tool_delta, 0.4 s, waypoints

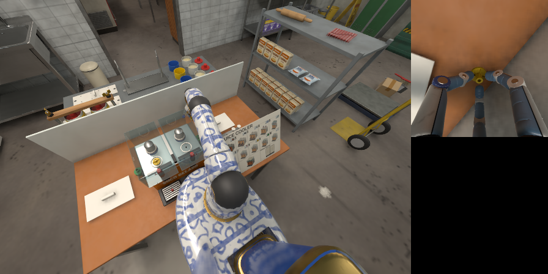R -104 852 745, -5 99 15, -49 -16 86, 25, tips 0 -21 147, 18 11 147, -18 10 147. Base. Camera 879, 0 84 55, 100 0 0

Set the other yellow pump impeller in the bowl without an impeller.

R500499502500500500496t500503500i498498500m502499500 B500500500
